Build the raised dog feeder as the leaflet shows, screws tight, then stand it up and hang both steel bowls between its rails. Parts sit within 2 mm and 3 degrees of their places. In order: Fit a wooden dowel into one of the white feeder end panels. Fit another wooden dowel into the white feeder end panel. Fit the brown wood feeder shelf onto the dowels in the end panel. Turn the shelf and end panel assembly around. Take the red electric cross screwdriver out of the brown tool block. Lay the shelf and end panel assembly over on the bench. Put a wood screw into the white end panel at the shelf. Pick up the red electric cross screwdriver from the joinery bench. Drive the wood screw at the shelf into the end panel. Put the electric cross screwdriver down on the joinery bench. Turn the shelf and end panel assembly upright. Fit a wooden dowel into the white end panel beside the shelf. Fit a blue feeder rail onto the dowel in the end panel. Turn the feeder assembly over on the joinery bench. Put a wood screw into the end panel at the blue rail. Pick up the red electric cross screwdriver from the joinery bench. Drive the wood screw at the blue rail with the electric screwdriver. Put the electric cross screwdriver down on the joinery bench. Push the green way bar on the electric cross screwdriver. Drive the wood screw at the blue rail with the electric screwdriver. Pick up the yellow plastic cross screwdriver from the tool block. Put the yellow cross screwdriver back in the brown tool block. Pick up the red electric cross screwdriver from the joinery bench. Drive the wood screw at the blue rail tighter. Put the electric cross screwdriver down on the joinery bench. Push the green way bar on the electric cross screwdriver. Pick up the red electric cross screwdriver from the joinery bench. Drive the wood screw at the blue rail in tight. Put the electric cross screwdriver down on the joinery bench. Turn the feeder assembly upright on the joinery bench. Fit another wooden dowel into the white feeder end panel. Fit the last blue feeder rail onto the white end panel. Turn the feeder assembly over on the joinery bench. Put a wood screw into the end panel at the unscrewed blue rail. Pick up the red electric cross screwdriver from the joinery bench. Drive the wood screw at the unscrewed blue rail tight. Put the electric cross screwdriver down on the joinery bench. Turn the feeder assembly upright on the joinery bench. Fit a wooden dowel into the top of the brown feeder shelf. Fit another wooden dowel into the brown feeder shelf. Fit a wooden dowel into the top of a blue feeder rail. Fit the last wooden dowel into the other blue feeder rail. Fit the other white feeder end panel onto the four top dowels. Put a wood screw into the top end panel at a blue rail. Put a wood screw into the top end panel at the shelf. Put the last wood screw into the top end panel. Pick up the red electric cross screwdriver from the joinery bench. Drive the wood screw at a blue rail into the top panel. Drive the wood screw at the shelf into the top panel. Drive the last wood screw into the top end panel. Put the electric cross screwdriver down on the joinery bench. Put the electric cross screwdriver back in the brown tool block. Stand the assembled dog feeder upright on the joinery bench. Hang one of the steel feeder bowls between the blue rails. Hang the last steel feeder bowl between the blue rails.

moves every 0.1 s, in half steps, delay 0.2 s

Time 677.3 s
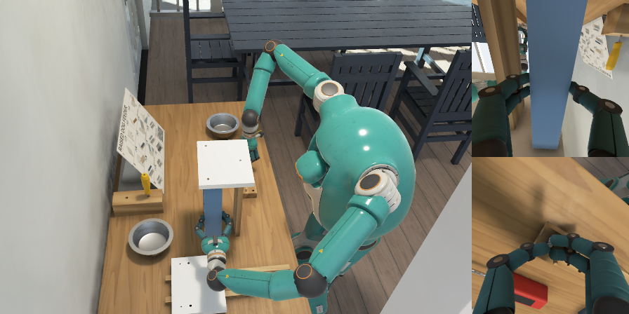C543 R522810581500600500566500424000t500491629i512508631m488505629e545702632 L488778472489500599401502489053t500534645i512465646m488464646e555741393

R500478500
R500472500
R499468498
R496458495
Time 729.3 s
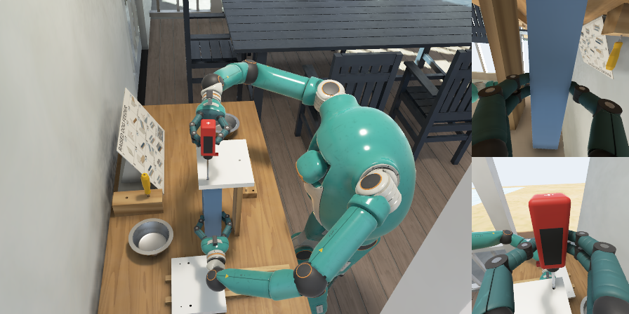C543 R485690474500516401400498500035t500475644i512527647m488527647e517706595 L488778472490500599401502490053t500535645i512465646m488464646e555741394

hold
R496528498
hold
R499530498
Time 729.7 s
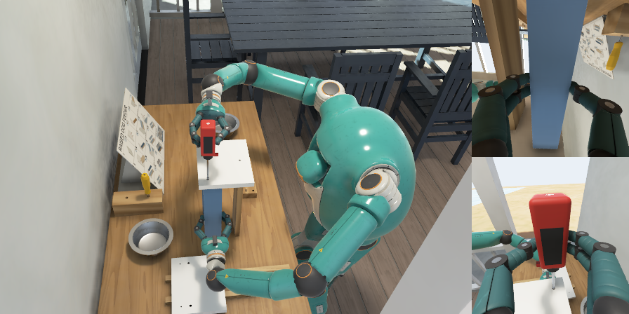C543 R485690474500516401400498500035t500476644i512527647m488528647e517706595 L488778472490500599401502490053t500535645i512465646m488465646e555741394

hold
hold
R496530498
hold
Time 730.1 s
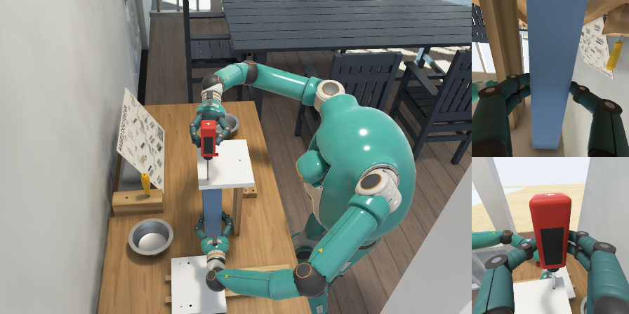C543 R486690474500516401400498500035t500476644i512528647m488528647e517707595 L488778472490500599401502490053t500535645i512465646m488465646e555741394

hold
R496530498
hold
hold
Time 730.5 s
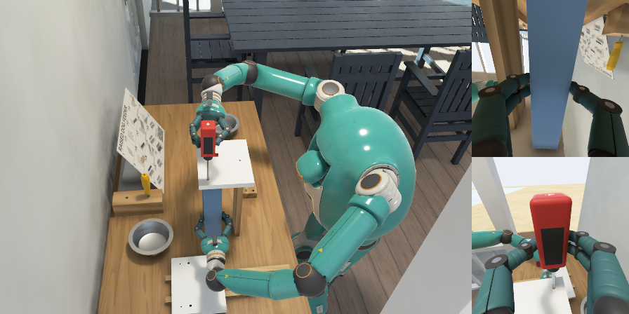C543 R485691474500516401400498500035t500476644i512528647m488528647e517707595 L488778472490500600401502490053t500535645i512465646m488465646e555741394

R496530498
hold
hold
R496530498
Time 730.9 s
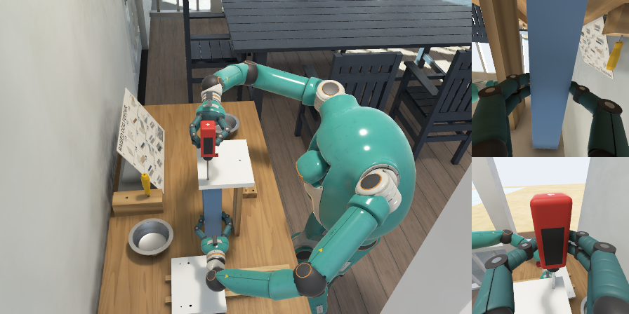C543 R485691475500516401400498500035t500476644i512528647m488528647e517707595 L488778472490500600401502490053t500535645i512465646m488465646e555741394

hold
R498530497
hold
R496530498
